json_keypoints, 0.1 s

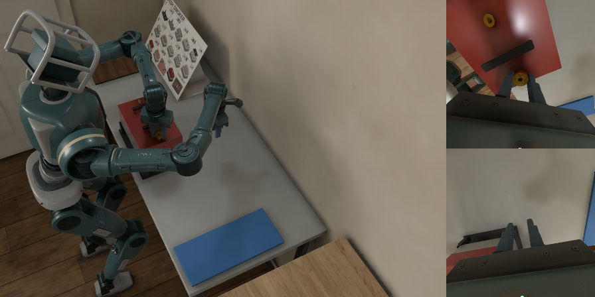R 522 -176 996, 0 0 -100, -1 -100 0, 28. L 328 -90 987, 0 0 -100, 77 -64 0, 29. Base. Camera -24 -1195 2319, 31 55 -78, 89 -46 3
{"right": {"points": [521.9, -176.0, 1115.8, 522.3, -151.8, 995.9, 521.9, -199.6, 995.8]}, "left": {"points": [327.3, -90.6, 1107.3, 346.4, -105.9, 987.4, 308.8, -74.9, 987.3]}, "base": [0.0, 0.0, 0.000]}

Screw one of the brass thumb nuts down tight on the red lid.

{"right": {"points": [521.8, -175.9, 1115.9, 522.2, -151.7, 996.0, 521.8, -199.4, 995.8]}, "left": {"points": [327.2, -90.4, 1106.1, 335.3, -96.7, 986.1, 319.7, -83.8, 986.1]}, "base": [0.1, 0.0, 0.000]}
